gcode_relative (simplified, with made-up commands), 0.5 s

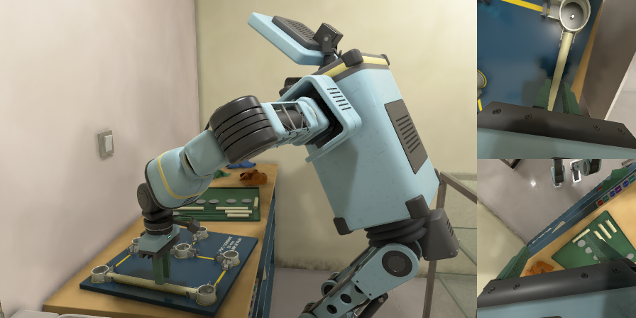R 318 -181 1006, 0 0 -100, 0 100 0, 110. L 295 572 780, -1 1 -100, -29 96 1, 22. Base. Camera -297 1074 1249, 57 -79 -23, -82 -58 -2

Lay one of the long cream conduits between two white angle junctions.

T2 G91 G1 X21.1 Y-56.5 Z22.9 A0.1 B-0.1 C1.3 S22.5
